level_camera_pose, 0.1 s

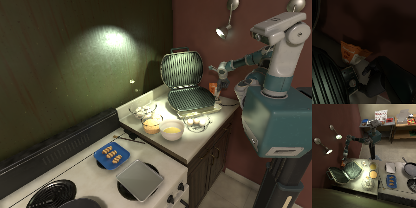R 467 598 1233, -21 98 -4, 67 18 72, 12, tips 15 27 124, 15 66 125, 6 43 74, -10 40 66, -22 39 60. Base. Camera 714, -4 49 87, 100 7 0
R617650558479598496567518572012t500500500i500500500m500500500r500500500l500500500 B500500500

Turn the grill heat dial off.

R616641555479598494563518575033t500484500i500516500r500500499l500501500
